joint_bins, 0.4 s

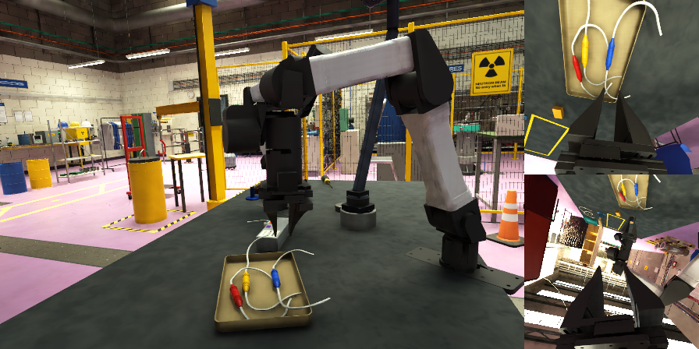R joints 92 -26 98 60 143 6, 185 -71 1171, 78 48 -40, -62 63 -46, 36. L joints 18 20 81 77 92 77, 392 150 970, 5 2 -100, -85 53 -3, 23. Camera 717 576 1159, -55 -82 -16, -82 57 -6

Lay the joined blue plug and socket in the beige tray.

128 128 128 128 128 128 121 127 127 126 137 128 126 77
